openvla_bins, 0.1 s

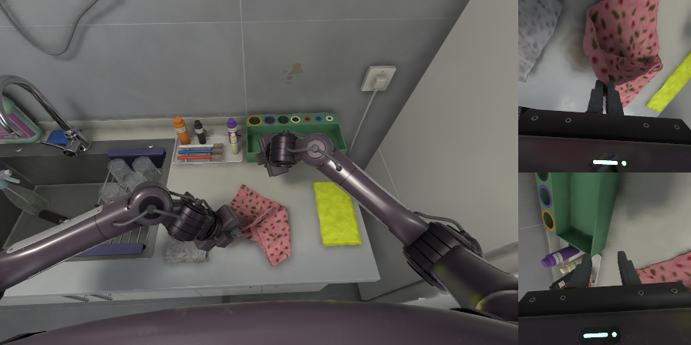R 20 -46 768, -19 2 98, 30 95 4, 38. L -64 163 666, 37 34 86, 75 -65 -7, 4. Base. Camera 722, 0 -56 -83

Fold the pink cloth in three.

127 138 126 120 123 133 88 128 128 128 128 128 128 13 128 128 128
